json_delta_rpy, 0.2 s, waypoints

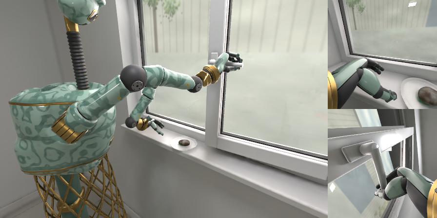R 632 -3 1411, 92 29 -26, 21 18 96, 1, tips 13 30 105, 18 44 106, 3 42 106. L 346 229 1052, 74 3 -68, -8 -99 -13, 62, tips 13 -2 105, 18 -76 105, 3 -76 105. Camera 330 -673 1495, 3 94 -34, 100 -5 -4

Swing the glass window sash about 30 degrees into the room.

{"right": {"position": {"x": -17.7, "y": -29.5, "z": 1.0}, "rotation": {"roll": 0.0, "pitch": 0.1, "yaw": 3.5}, "grip": 0.00, "thumb": {"thumb_x": 0.0, "thumb_y": 8.0, "thumb_z": -2.0}, "index": {"index_x": -1.0, "index_y": -7.0, "index_z": -2.0}, "middle": {"middle_x": 0.0, "middle_y": -3.0, "middle_z": -1.0}}, "left": {"position": {"x": -0.7, "y": -1.2, "z": 0.7}, "thumb": {"thumb_x": 0.1, "thumb_y": -0.2, "thumb_z": 0.0}, "index": {"index_x": -0.1, "index_y": 0.4, "index_z": -0.1}, "middle": {"middle_x": 0.0, "middle_y": -0.2, "middle_z": 0.0}}}
